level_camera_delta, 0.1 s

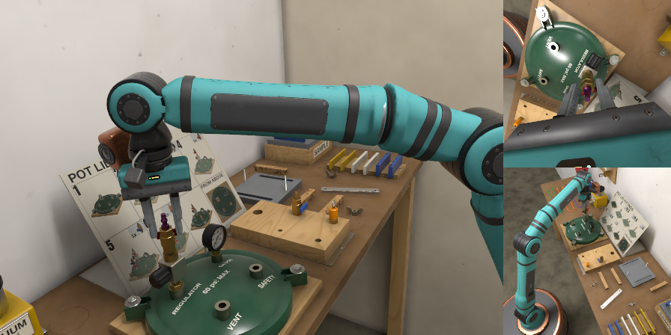R -179 346 607, 1 100 0, -98 1 -17, 33. Camera 1429, -3 37 93, 100 8 0

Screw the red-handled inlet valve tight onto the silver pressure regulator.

R500500500500436501500
